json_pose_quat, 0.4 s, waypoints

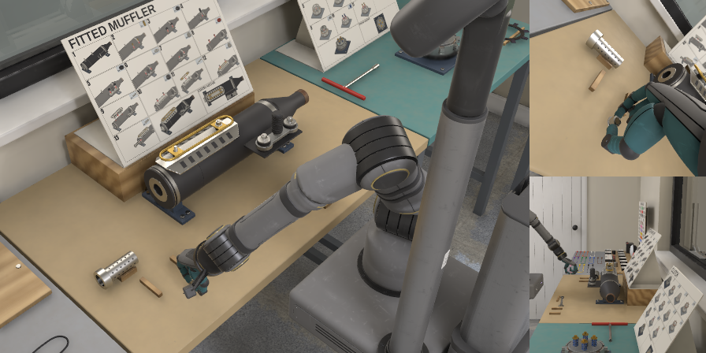R 333 282 856, 0 0 -100, 99 -15 0, 5, tips 15 25 91, 16 49 92, 5 36 55. Base. Camera -306 773 1828, 51 -55 -66, -74 -68 0
{"arm": {"position": [0.333, 0.282, 0.856], "rotation": [0.001, -0.758, -0.652, -0.001], "gripper": 0.005, "thumb": [0.015, 0.025, 0.091], "index": [0.016, 0.049, 0.092], "middle": [0.005, 0.036, 0.055]}, "base": [0.000, 0.000, 0.000]}

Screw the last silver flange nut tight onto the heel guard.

{"arm": {"position": [0.451, 0.193, 0.928], "rotation": [0.002, -0.735, -0.678, 0.001], "gripper": 0.000, "thumb": [0.015, 0.029, 0.089], "index": [0.016, 0.046, 0.090], "middle": [0.005, 0.036, 0.054]}}
